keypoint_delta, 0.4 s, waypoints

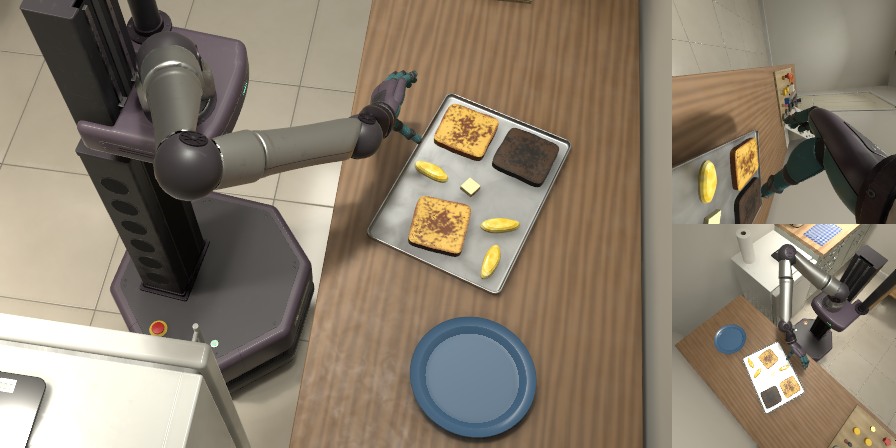R 119 1377 1004, 64 73 23, -20 -13 97, 96, tips 15 -12 123, 21 106 124, 4 106 125, -13 107 122, -28 104 102. Base. Camera 2355, -2 88 48, 100 2 0

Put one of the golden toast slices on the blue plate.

R508496509529470504514487502t500500500i500500500m500500500r500500500 B500500500
